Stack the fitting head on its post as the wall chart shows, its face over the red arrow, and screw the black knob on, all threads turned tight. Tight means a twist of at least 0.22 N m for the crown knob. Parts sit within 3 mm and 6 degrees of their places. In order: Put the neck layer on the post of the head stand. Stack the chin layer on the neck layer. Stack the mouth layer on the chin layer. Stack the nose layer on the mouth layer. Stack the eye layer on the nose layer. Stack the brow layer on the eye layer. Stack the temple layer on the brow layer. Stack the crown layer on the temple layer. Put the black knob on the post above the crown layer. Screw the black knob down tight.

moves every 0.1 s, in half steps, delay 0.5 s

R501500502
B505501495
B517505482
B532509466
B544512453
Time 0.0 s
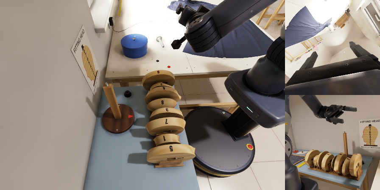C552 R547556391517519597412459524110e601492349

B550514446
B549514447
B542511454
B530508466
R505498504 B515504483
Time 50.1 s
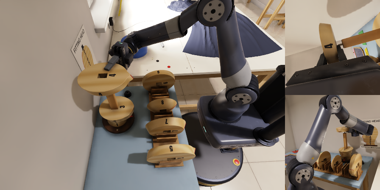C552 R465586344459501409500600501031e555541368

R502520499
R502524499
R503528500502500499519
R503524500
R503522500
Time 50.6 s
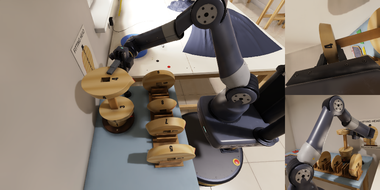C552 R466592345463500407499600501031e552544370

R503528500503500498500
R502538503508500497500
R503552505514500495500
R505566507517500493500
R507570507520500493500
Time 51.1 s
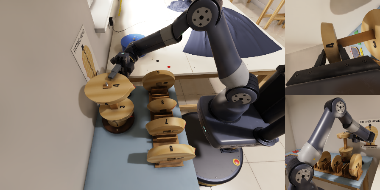C552 R466600345463501407499600501050e549547371

R506568505520500493500
R505552504513498494500
R502534503505498497500
R501516502
hold
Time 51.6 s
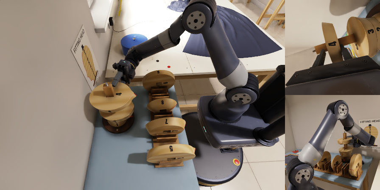C552 R467615346463514408504599514050e546550373

hold
hold
R509496516
R516496533
R520498542
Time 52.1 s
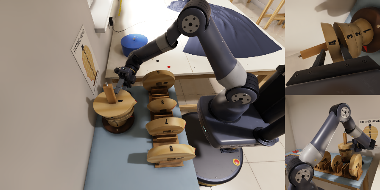C552 R467624347464521409507598520050e544553374

R520498542501500502500
R521494537506502501500
R527488525510502500500
R536482502520500503500
R541476478529500506491
R543476464535502507500
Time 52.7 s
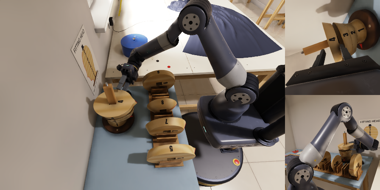C552 R471624355464521409506598520050e546553378

R544478459535502507500
R546480458536500506500
R545482456536500506500
R544486454536502506500
R544488454536502506500
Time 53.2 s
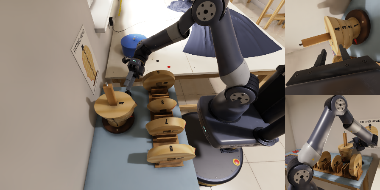C552 R480619354461538416503592540041e558540372

R544490454535502507500
R545492453535500507500
R547496449536500506500
R549498448536502506500
R552500446536502506500
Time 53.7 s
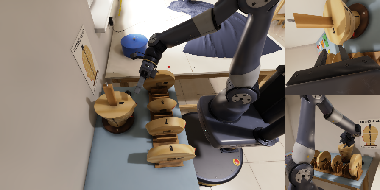C552 R492614342456561434499573569041e580527355

R556502444536502506500
R554502442533500506500
R552504441531500505500
R553506440528502505500
R555508436525502504500
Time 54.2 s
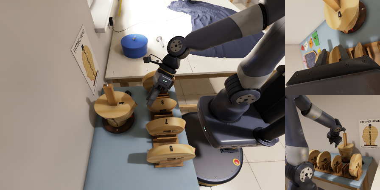C552 R505613327451577459496545589041e606523346

R556508434522500504500
R557510428521500505500
R554512430518502504500
R547512435512502504500
R537514445508500501500
